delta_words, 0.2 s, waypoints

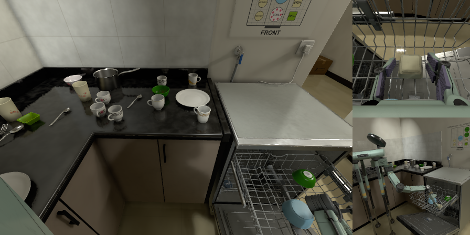R 686 747 217, 72 70 -2, -2 0 -100, 74. Base. Head 32 39. Camera 1345, 0 63 78, 100 0 0

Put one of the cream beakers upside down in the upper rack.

R left 5 up 29 B500500500
